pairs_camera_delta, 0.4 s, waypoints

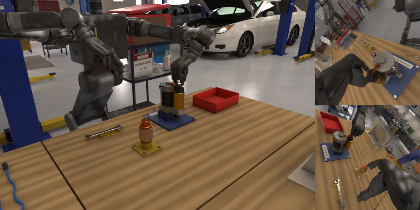R -194 -122 894, 1 92 39, 97 8 -22, 94, tips 15 -8 124, 24 101 126, 7 102 125, -10 40 66, -21 39 59. L 96 -97 1033, 2 92 39, 95 -15 28, 2, tips 15 -34 125, 16 -58 126, 7 -44 71, -10 -40 63, -21 -39 57. Base. Camera 1312, -2 -92 -39

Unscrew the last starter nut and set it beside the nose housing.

R: position x=+0 y=+0 z=+1 grip=+1 thumb thumb_x=+0 thumb_y=+0 thumb_z=+0 index index_x=+0 index_y=+0 index_z=+0 middle middle_x=+0 middle_y=+0 middle_z=+0 ring ring_x=+0 ring_y=+0 ring_z=+0 little little_x=+0 little_y=+0 little_z=+0 | L: position x=+0 y=-1 z=+0 rotation rx=-1.2 ry=-43.9 rz=-18.1 grip=-2 thumb thumb_x=+2 thumb_y=-14 thumb_z=-5 index index_x=+2 index_y=+17 index_z=-7 middle middle_x=+0 middle_y=+0 middle_z=-5 ring ring_x=+0 ring_y=+0 ring_z=-4 little little_x=+1 little_y=+0 little_z=-3 | base forward=+0 left=+0 turn_left=+0.0
